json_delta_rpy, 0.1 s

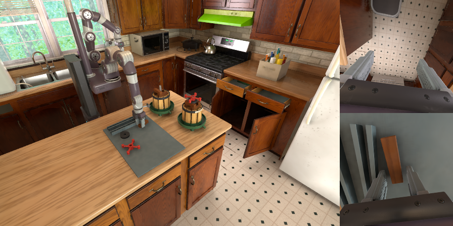R 84 -529 945, 0 0 -100, 25 -97 0, 44. L 319 186 1272, 0 -1 -100, 1 100 -1, 94. Base. Camera -373 -1528 1777, 49 66 -57, 79 -61 -3

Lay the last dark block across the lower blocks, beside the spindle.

{"right": {"position": {"x": 0.5, "y": 0.2, "z": 0.0}, "rotation": {"roll": -0.1, "pitch": -0.2, "yaw": 0.0}, "grip": 0.04}}
